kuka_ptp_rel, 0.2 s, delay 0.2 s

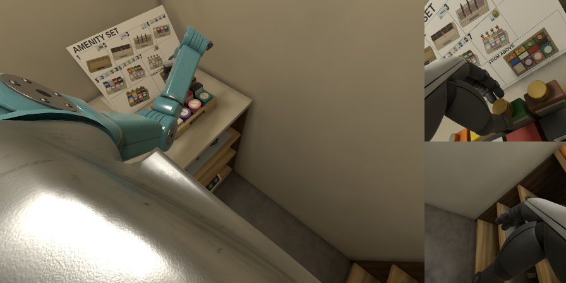R joints -44 -7 15 104 -10 -21 23, 138 -321 734, 0 0 -100, 88 -48 0, 96, tips 15 -12 123, 21 106 124, 4 106 125. L joints 31 15 17 80 -32 -101 69, 450 532 974, 1 1 -100, 17 -99 -1, 29, tips 15 -25 125, 23 -68 125, 7 -69 125. Torso joints 430. Base. Head 40 58. Camera 85 44 1472, 40 34 -85, 65 -76 0

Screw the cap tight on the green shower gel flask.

L: PTP_REL {A1 0.58, A2 -0.05, A3 0.07, A4 -0.95, A5 -0.34, A6 -0.40, A7 1.16}
L: GRIP(28.3)
